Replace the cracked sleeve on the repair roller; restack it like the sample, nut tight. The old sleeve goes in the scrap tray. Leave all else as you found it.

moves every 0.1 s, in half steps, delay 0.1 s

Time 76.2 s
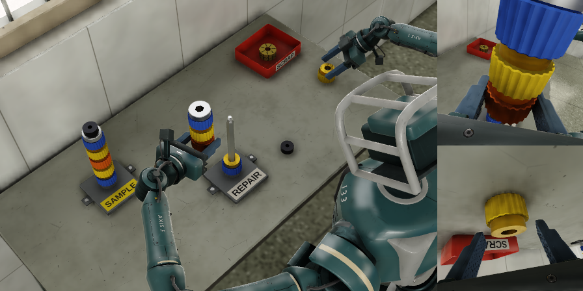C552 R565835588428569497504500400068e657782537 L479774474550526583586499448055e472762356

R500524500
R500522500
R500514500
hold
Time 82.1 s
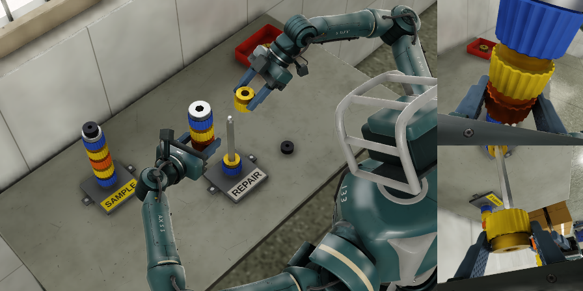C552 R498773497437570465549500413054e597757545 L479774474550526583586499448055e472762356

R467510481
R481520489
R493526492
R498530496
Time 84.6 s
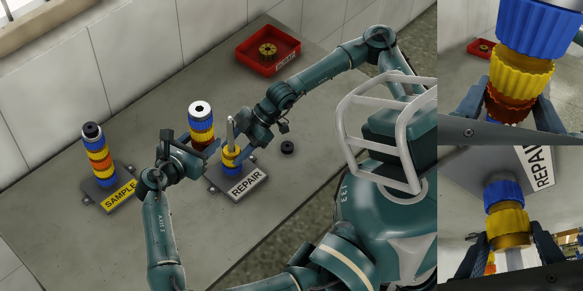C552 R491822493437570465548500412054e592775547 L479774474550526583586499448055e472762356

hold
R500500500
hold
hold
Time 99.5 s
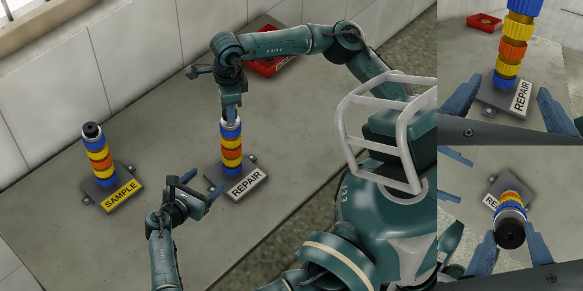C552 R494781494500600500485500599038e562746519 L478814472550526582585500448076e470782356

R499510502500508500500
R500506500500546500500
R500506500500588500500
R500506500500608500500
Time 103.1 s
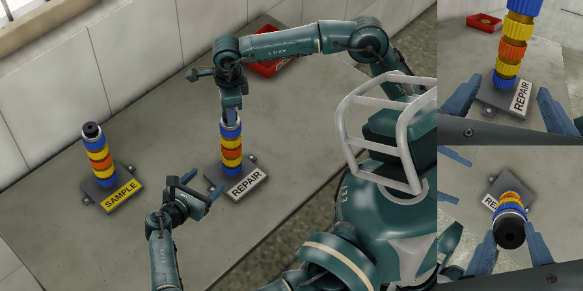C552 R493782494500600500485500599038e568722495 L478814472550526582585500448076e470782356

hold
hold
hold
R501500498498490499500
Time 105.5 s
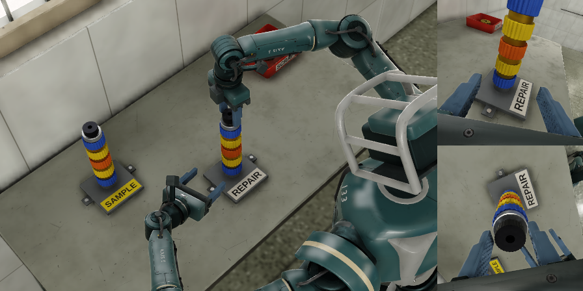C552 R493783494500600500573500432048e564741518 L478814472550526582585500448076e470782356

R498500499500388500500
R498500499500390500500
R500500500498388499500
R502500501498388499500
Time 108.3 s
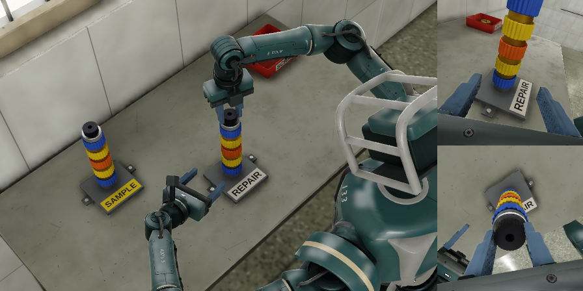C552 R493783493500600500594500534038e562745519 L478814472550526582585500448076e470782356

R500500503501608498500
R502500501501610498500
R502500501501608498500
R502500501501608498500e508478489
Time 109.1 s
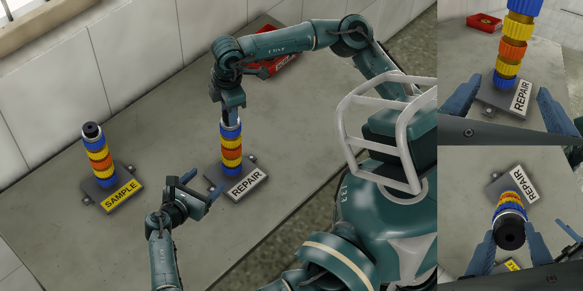C552 R493783493499600500518500402038e565737515 L478814472550526582585500448076e470782356

R503500500501610498500
R503500500500608497500
R503500500500608497500
R503500500500606497500e506478478
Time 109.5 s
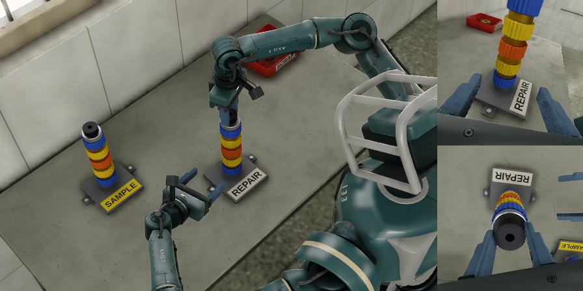C552 R493783494499600500440500420038e566733512 L478814472550526582585500448076e470782356

R503500500500606497500
R503500500500608497500
R503500500501608498500
R503500500500608500500
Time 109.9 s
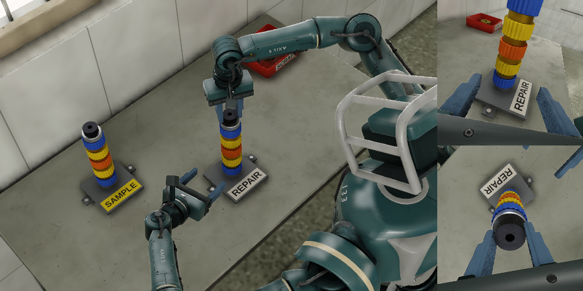C552 R493783494499600500401500489038e567728507 L478814472550526582585500448076e470782356

R501500498498608499500
R501500498500608497500e501494486
R501500498500606500500
R501500498500608500500
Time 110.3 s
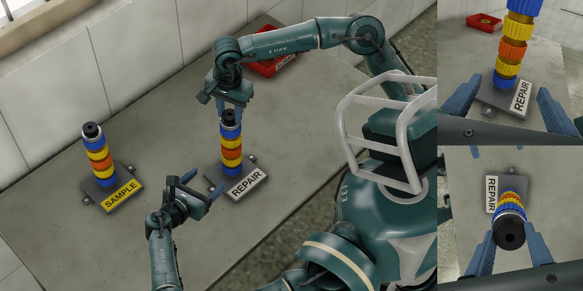C552 R493783494499600500424499565038e568726503 L478814472550526582585500448076e470782356

R501500498498598499500
R501498498498558499500
R500498500500518500500
hold
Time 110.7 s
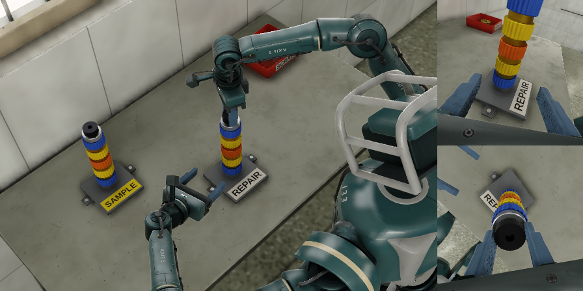C552 R493783494500600500470500595038e568724500 L478814472550526582585500448076e470782356

hold
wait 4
R500498500498500499510
hold
hold
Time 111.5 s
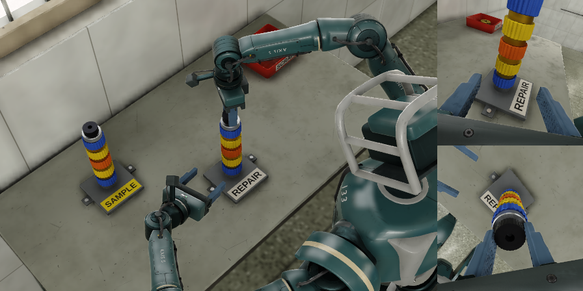C552 R493783494500600500471500596044e568724500 L478814472550526582585500448076e470782356

hold
R500500500500490500500
R500500500500450500500
R500500500500410500500
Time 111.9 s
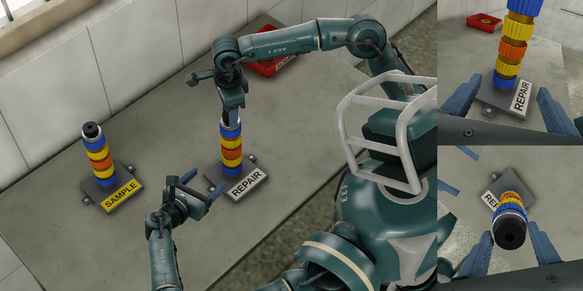C552 R493783494500600500463500593048e568725501 L478814472550526582585500448076e470782356

R500502500500392500500
R500500500500390500500
R500500500500390500500
R500500500500392500500e497516520
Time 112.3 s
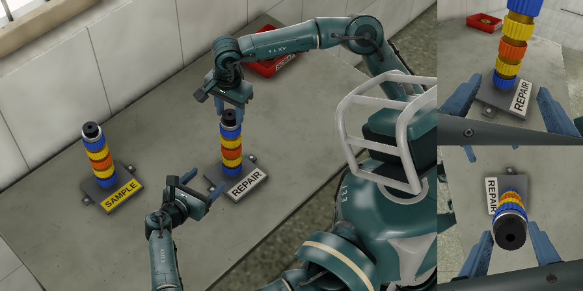C552 R493783494500600500408500538048e567729507 L478814472550526582585500448076e470782356

R500500500500390500500
R500500500500392500500
R499500502499390502500
R500502500498390499500
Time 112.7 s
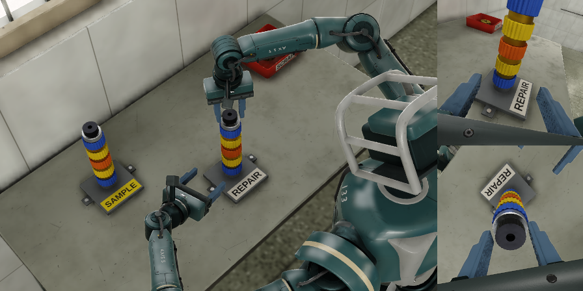C552 R493783494500600500409500458048e566733512 L478814472550526582585500448076e470782356

R500502500498392499500e495516511
R500500500500390500500
R500498500499388502500
R500500500500390500500
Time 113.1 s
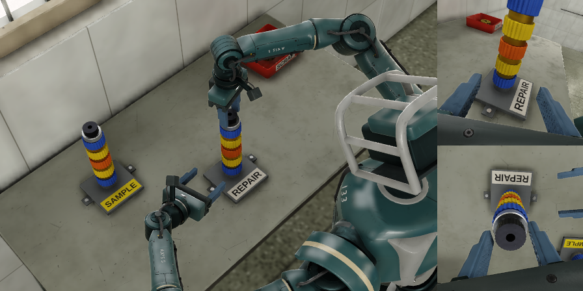C552 R493783494500600500471500404048e565737515 L478814472550526582585500448076e470782356

R500502500500392500500
R500500500500390500500
R500500500500390500500
R500500500500390500500
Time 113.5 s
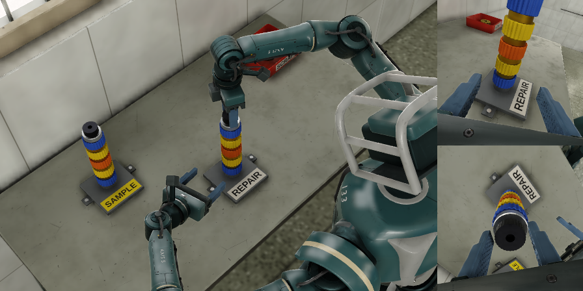C552 R493783494500600500551500414048e563742518 L478814472550526582585500448076e470782356

R500500500498392499500e494514505
R500500500498392499500
R498500499500388500500
R500502500500390500500
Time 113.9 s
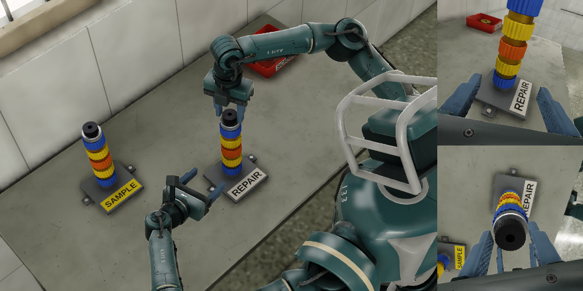C552 R493783494500600500598500479048e562745519 L478814472550526582585500448076e470782356

R500500500500390500500
R500500500500390500500e495512504
R500500500498390499500
R500502500498390499500
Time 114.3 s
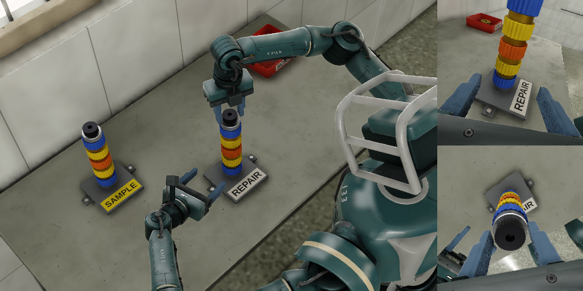C552 R493783494500600500581500559048e561748520 L478814472550526582585500448076e470782356

R500502500500392500500
R500500500500392500500
R500500500500390500500e499506502
R500500500500400500500
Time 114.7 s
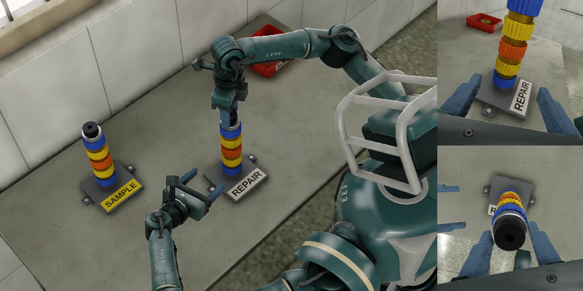C552 R493783494500600500511500599048e560751521 L478814472550526582585500448076e470782356

R500498500500442500500
R500500500500480500500
hold
hold
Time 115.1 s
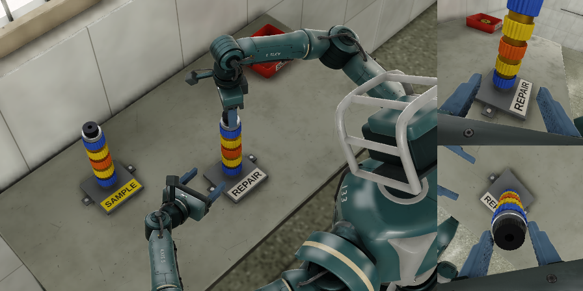C552 R493783494500600500474500597048e560752521 L478814472550526582585500448076e470782356

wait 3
R500502500
hold
hold
R500500500500500500460
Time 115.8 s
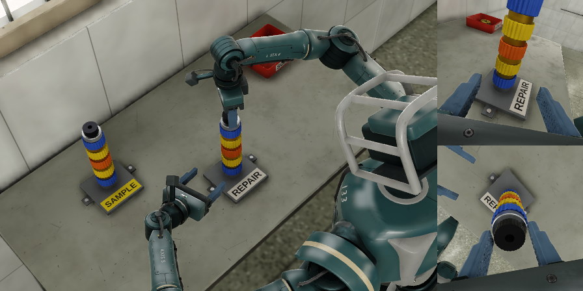C552 R493783494500600500475500597048e560752521 L478814472550526582585500448076e470782356

R500500500500500500460
R500500500500500500460
R500500500500500500462
R500500500500502500500
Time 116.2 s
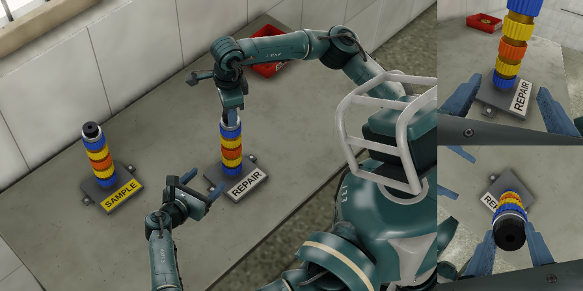C552 R493783494500600500475500597038e560752521 L478814472550526582585500448076e470782356

R500500500500530500500
R500500500500572500500
R500500500500600500500
R499500502500610500500
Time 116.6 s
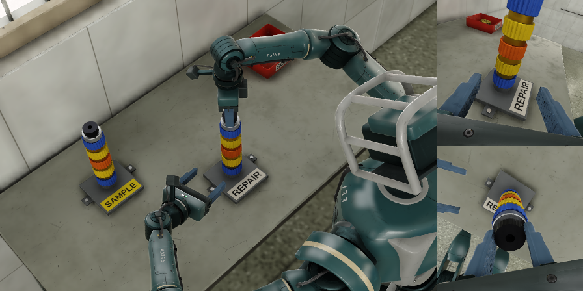C552 R493783493500600500521500598038e560751521 L478814472550526582585500448076e470782356

R499500502500610500500
R499500502500608500500e508482496
R502500501500610500500
R502500501500610500500
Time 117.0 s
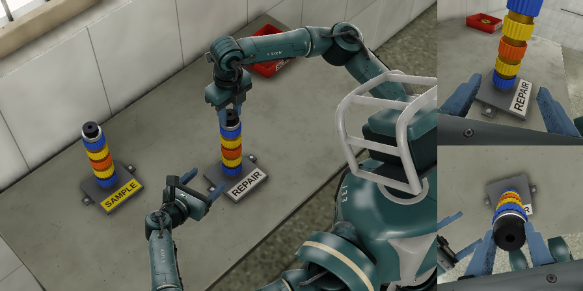C552 R493783493500600500586500551038e562747520 L478814472550526582585500448076e470782356

R502500501501610498500
R499500502501610498500
R502500501501610498500
R502500501501608498500e507478490
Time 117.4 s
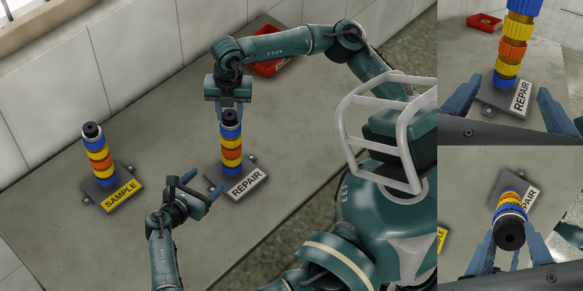C552 R493783493500600500596500471038e562745519 L478814472550526582585500448076e470782356

R502500501501608498500
R502500501501610498500
R502500501501610498500
R502500501501608498500
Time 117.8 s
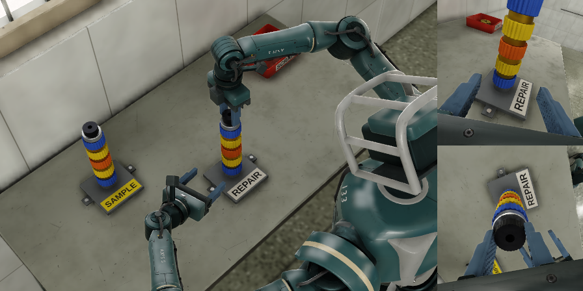C552 R493783494499600500543500410038e564741517 L478814472550526582585500448076e470782356

R502500501501608498500
R502500501501610498500e506478485
R502500501501610498500
R502500501500608497500
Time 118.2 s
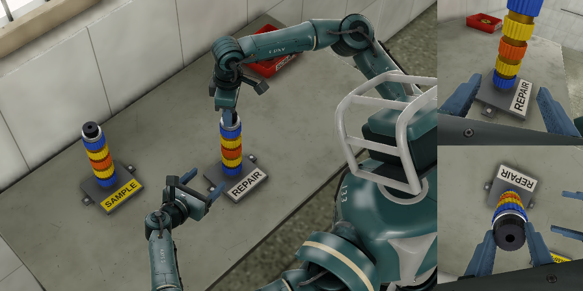C552 R493784494499600500473500404038e565738516 L478814472550526582585500448076e470782356

R502500501500610497500
R502500501501610498500e505478479
R502500501501610498500
R502500501500608500500
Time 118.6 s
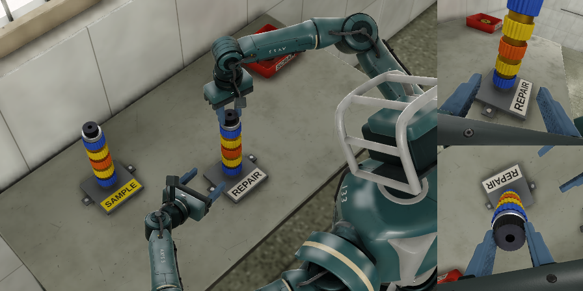C552 R493784494500600500411500455038e566733512 L478814472550526582585500448076e470782356

R502500501500610500500
R502500501500610497500
R500500500498608499500e503478472
R500500500500610500500
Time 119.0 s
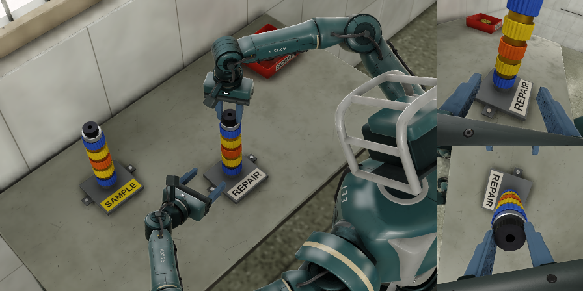C552 R493784494499600500410499544038e567728506 L478814472550526582585500448076e470782356

R502500501501610498500
R502498501501608498500
R502498501501580498500
R502498501500536497500
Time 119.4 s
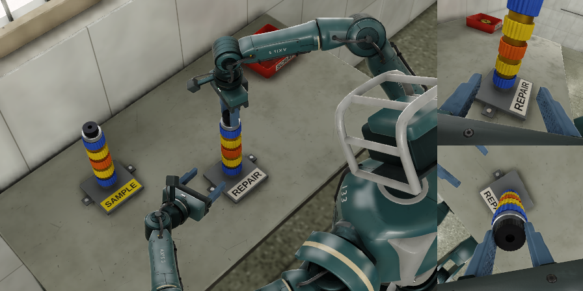C552 R493784494499600500464500593038e568724501 L478814472550526582585500448076e470782356

hold
hold
R502498501500500497510
hold
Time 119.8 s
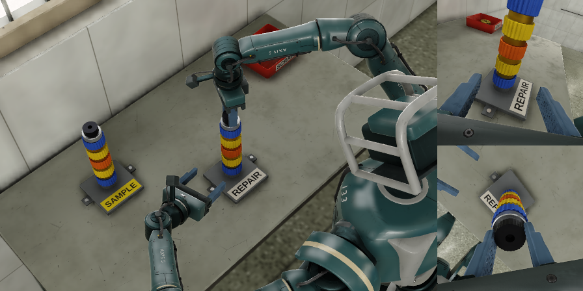C552 R493784494500600500468500595043e568724501 L478814472550526582585500448076e470782356

hold
R500502497
R500502497500488500500
R500500500500450500500
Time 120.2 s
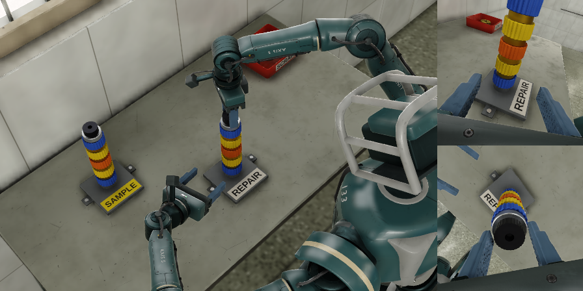C552 R493784494500600500465500594048e568725501 L478814472550526582585500448076e470782356

R500500500499410502500
R500500500499394502500
R500500500500392500500
R500500500500392500500
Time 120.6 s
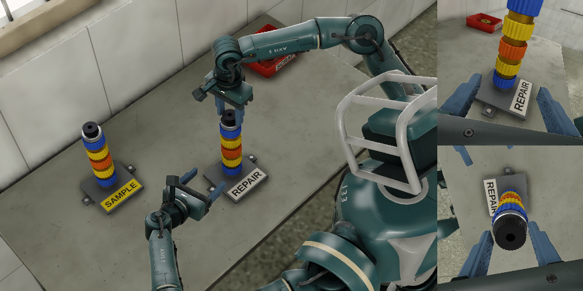C552 R493783494500600500411500546048e567728507 L478814472550526582585500448076e470782356

R500502500500390500500
R500500500500390500500e495516516
R500500500500392500500
R500500500500392500500
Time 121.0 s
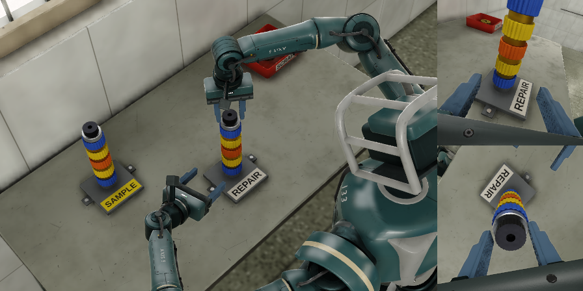C552 R493784494500600500406500465048e566732511 L478814472550526582585500448076e470782356

R499500502500390500500
R500500500498390499500
R500502500498392499500
R500502500499392502500e496514512
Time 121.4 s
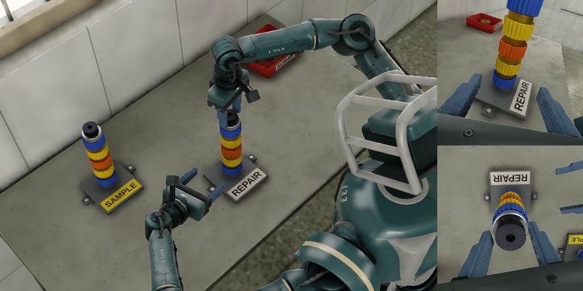C552 R493784494500600500462500407048e565737515 L478814472550526582585500448076e470782356

R500500500499392502500
R500498500500390500500
R499500502500392500500
R500500500500392500500
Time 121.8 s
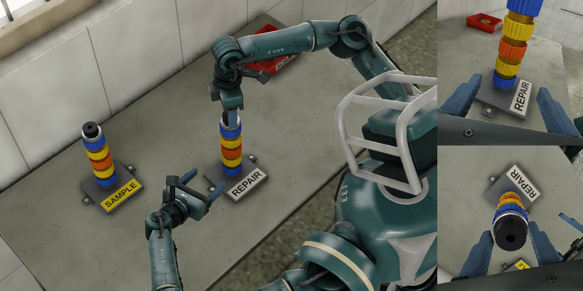C552 R493783494500600500533500406048e564740517 L478814472550526582585500448076e470782356

R500500500500390500500
R500502500500390500500
R500502500500392500500e496512505
R500500500498392499500
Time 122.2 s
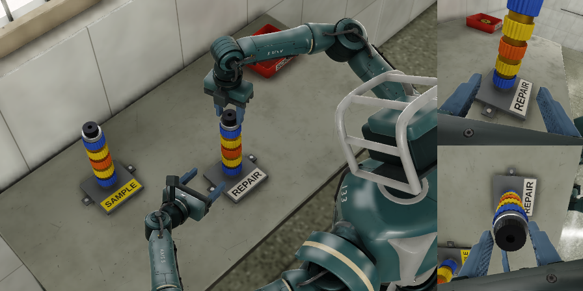C552 R493784494500600500595500469048e563745519 L478814472550526582585500448076e470782356

R500498500500390500500
R500500500500390500500
R500502500500390500500
R500500500500392500500
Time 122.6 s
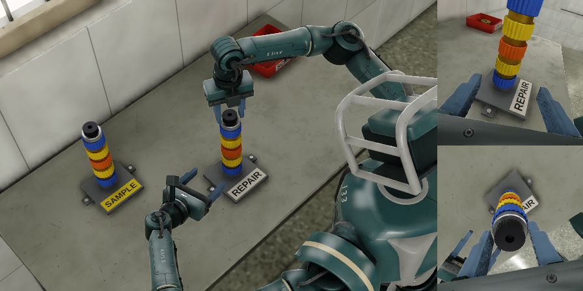C552 R493784494500600500587500550048e561748520 L478814472550526582585500448076e470782356

R500500500498392499500
R500500500498390499500e496508502
R500502500500390500500
R500500500500392500500
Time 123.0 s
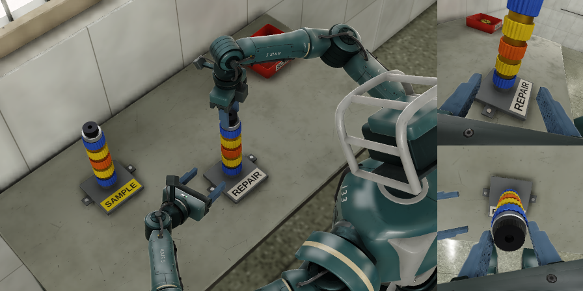C552 R493784494500600500522500598048e560751521 L478814472550526582585500448076e470782356

R500500500500402500500
R500500500500442500500
R500500500500482500500
hold
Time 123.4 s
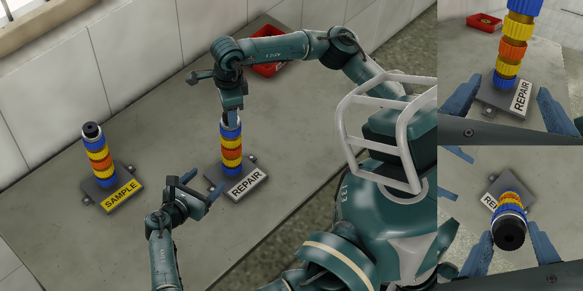C552 R493784494500600500476500597048e560752521 L478814472550526582585500448076e470782356

R498500499500500500500
hold
R501500498500500500460
R501500498500500500460
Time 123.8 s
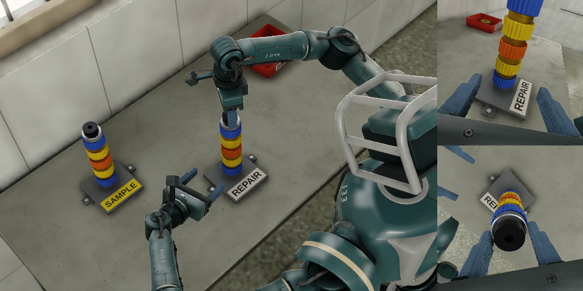C552 R493784494500600500476500597042e559752521 L478814472550526582585500448076e470782356

R500500500500500500460
hold
R499500502500512500500
R499500502500550500500
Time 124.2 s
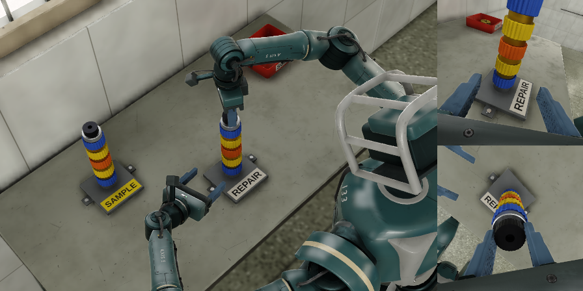C552 R493784494500600500479500598038e560752521 L478814472550526582585500448076e470782356

R500500500500590500500
R499500502500606500500
R499500502500608500500e508482496
R499500502500610500500
